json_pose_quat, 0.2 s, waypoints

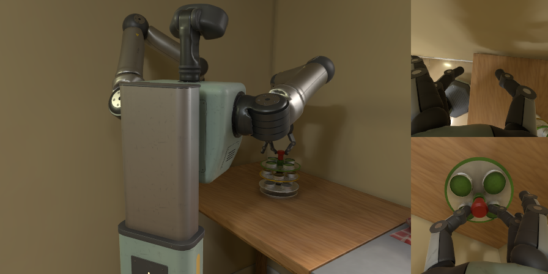R 625 -159 195, -1 1 -100, -15 99 1, 28, tips 0 -24 144, 23 78 145, 0 22 146, -23 78 144. L 497 277 299, 24 44 -87, 87 -49 0, 59, tips 0 40 145, 23 -101 131, 0 -38 147, -23 -102 129. Base. Camera -836 -468 582, 88 41 -22, 42 -91 1
{"right": {"position": [0.625, -0.159, 0.195], "rotation": [0.005, 0.074, -0.997, -0.004], "gripper": 0.028, "thumb": [0.000, -0.024, 0.144], "index": [0.023, 0.078, 0.145], "middle": [0.000, 0.022, 0.146], "ring": [-0.023, 0.078, 0.144]}, "left": {"position": [0.497, 0.277, 0.299], "rotation": [0.132, -0.833, -0.490, -0.221], "gripper": 0.059, "thumb": [0.000, 0.040, 0.145], "index": [0.023, -0.101, 0.131], "middle": [0.000, -0.038, 0.147], "ring": [-0.023, -0.102, 0.129]}, "base": [0.000, 0.000, 0.000]}

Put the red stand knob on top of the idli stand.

{"right": {"position": [0.628, -0.158, 0.195], "rotation": [0.002, -0.149, -0.989, -0.001], "gripper": 0.014, "thumb": [0.000, -0.015, 0.142], "middle": [0.000, 0.008, 0.142], "ring": [-0.023, 0.078, 0.145]}, "left": {"gripper": 0.060, "thumb": [0.000, 0.040, 0.146], "index": [0.023, -0.104, 0.128]}}
